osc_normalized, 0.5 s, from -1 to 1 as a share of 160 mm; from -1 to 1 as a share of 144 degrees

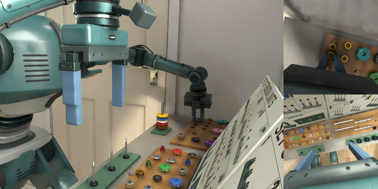R 379 -174 235, 0 0 -100, 0 -100 0, 110. L 403 557 27, -1 32 -95, 100 0 -1, 21. Base. Camera 589 -485 326, -40 90 -19, 91 41 2

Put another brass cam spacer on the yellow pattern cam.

[0.000, 0.000, 0.000, 0.000, 0.000, 0.000, -1.00, -0.051, -0.075, 0.197, 0.000, 0.000, 0.000, 0.84, 0.000, 0.000, 0.000]
